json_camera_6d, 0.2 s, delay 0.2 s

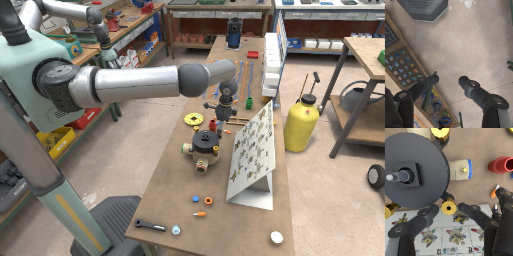R 134 5 1050, -6 74 67, 26 -64 73, 30, tips 0 -25 144, 23 81 143, 0 22 146, -23 81 143. L -463 -328 1287, 5 75 66, -73 -43 54, 32, tips 0 26 145, 23 -103 129, 0 -24 147, -23 -100 131. Base. Camera 857, -5 -76 -65
{"right": {"position": [0.134, 0.005, 1.050], "rotation": [-0.964, -0.219, 0.153, 0.260, -0.637, 0.726], "gripper": 0.030, "thumb": [0.000, -0.025, 0.144], "index": [0.023, 0.081, 0.143], "middle": [0.000, 0.022, 0.146], "ring": [-0.023, 0.081, 0.143]}, "left": {"position": [-0.463, -0.328, 1.287], "rotation": [-0.685, 0.504, -0.527, -0.727, -0.427, 0.537], "gripper": 0.032, "thumb": [0.000, 0.026, 0.145], "index": [0.023, -0.103, 0.129], "middle": [0.000, -0.024, 0.147], "ring": [-0.023, -0.100, 0.131]}, "base": [0.000, 0.000, 0.000]}

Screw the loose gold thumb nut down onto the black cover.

{"right": {"position": [0.131, 0.005, 1.050], "rotation": [-0.858, 0.366, -0.361, -0.511, -0.541, 0.667], "gripper": 0.032, "thumb": [0.000, -0.025, 0.145], "index": [0.023, 0.103, 0.129], "middle": [0.000, 0.024, 0.147], "ring": [-0.023, 0.103, 0.130]}, "left": {"position": [-0.464, -0.328, 1.287], "rotation": [-0.685, 0.504, -0.527, -0.727, -0.427, 0.538], "gripper": 0.032, "thumb": [0.000, 0.026, 0.145], "index": [0.023, -0.103, 0.129], "middle": [0.000, -0.024, 0.146], "ring": [-0.023, -0.103, 0.128]}, "base": [0.000, 0.000, 0.000]}
